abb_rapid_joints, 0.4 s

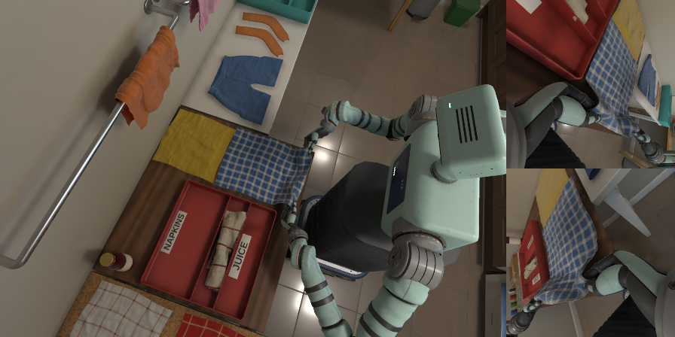R joints -2 23 -2 129 93 -86 117, 364 -112 52, 0 100 -1, 57 -1 -82, 0, tips 11 38 103, 19 42 105, 3 43 105. L joints 9 59 -26 131 85 -41 119, 367 110 61, 0 -100 0, -57 0 82, 0, tips 13 -34 105, 19 -44 106, 4 -39 103. Torso joints 202. Base. Camera 497 423 1024, 4 -38 -92, -95 -31 8
T_ROB_R: MoveAbsJ [-1.5,22.6,-2.2,129.4,92.8,-85.6,116.5], vmax, fine, tool0;
T_ROB_R: g_MoveTo 0.0;
T_ROB_R: Set_thumb [10.7,38.3,102.7];
T_ROB_R: Set_index [19.0,42.1,105.1];
T_ROB_R: Set_middle [2.9,43.0,105.5];
T_ROB_L: MoveAbsJ [8.8,59.2,-26.4,130.8,85.5,-40.7,119.2], vmax, fine, tool0;
T_ROB_L: g_MoveTo 0.0;
T_ROB_L: Set_thumb [12.8,-34.1,104.8];
T_ROB_L: Set_index [19.3,-44.4,105.6];
T_ROB_L: Set_middle [3.6,-38.9,102.9];
Set_torso [201.6];
Set_base [0.0,0.0,0.0];

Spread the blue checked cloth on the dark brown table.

T_ROB_R: MoveAbsJ [-1.5,22.7,-2.2,129.4,92.8,-85.6,116.6], vmax, fine, tool0;
T_ROB_R: g_MoveTo 18.6;
T_ROB_R: Set_thumb [13.4,24.4,105.0];
T_ROB_R: Set_index [17.3,53.9,105.5];
T_ROB_R: Set_middle [3.2,53.4,105.2];
T_ROB_L: g_MoveTo 17.1;
T_ROB_L: Set_thumb [12.9,-25.3,105.1];
T_ROB_L: Set_index [18.3,-54.4,104.6];
T_ROB_L: Set_middle [3.5,-54.1,105.6];
Set_base [0.0,-0.1,0.0];
